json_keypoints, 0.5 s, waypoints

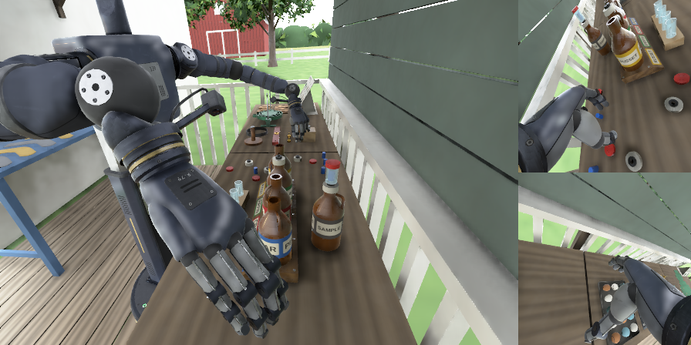R 630 -440 347, 0 0 -100, 95 -30 0, 96, tips 15 -26 115, 21 120 115, 4 120 116, -13 121 113, -28 116 93. L 467 470 167, 0 0 -100, -58 82 0, 51, tips 15 -13 124, 24 -80 125, 6 -80 126, -10 -40 66, -21 -39 60. Base. Camera 753 -597 583, -37 80 -48, 92 39 -6
{"right": {"points": [630.1, -440.8, 467.4, 575.1, -422.9, 347.3, 685.7, -457.9, 347.4], "thumb": [14.7, -25.9, 115.0], "index": [21.2, 120.1, 115.0], "middle": [3.9, 120.2, 116.5], "ring": [-12.6, 121.0, 112.9], "little": [-28.1, 116.0, 93.3]}, "left": {"points": [467.4, 470.3, 286.5, 446.8, 499.3, 166.5, 487.9, 441.0, 166.5], "thumb": [14.7, -13.5, 124.1], "index": [24.2, -79.6, 125.2], "middle": [6.4, -80.0, 125.5], "ring": [-9.6, -39.8, 66.0], "little": [-21.0, -38.9, 59.5]}, "base": [0.0, 0.0, 0.000]}

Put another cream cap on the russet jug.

{"right": {"points": [630.3, -440.7, 467.1, 575.3, -422.9, 347.0, 685.9, -457.9, 347.2], "thumb": [14.7, -26.1, 114.9], "index": [21.1, 120.1, 115.0], "middle": [3.9, 120.2, 116.4], "ring": [-12.6, 121.2, 112.9], "little": [-28.3, 117.4, 92.5]}, "left": {"points": [456.6, 557.5, 171.1, 427.3, 577.8, 51.1, 486.3, 537.3, 51.2], "thumb": [14.5, -14.0, 124.1], "index": [24.2, -79.4, 125.2], "middle": [6.4, -79.7, 125.5], "ring": [-9.6, -39.8, 66.1], "little": [-20.8, -39.2, 59.6]}, "base": [-0.1, 0.0, 0.000]}
